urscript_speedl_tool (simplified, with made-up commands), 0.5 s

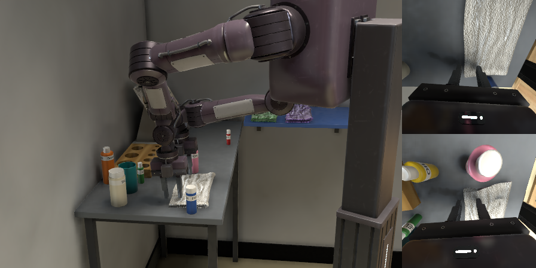R -76 654 1515, 8 100 0, 99 -8 -15, 34. L -104 653 1333, 8 100 -1, 99 -8 -15, 34. Base. Camera 688, -1 32 95, 100 2 0

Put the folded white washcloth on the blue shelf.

right: speedl(in_tool([0.002, 0.001, 0.002, -0.02, -0.01, 0.00]), a=5)
right: rq_move(176)
left: speedl(in_tool([-0.002, 0.000, 0.004, -0.01, 0.00, 0.00]), a=5)
left: rq_move(176)
set_base([0.000, 0.000, 0.000])
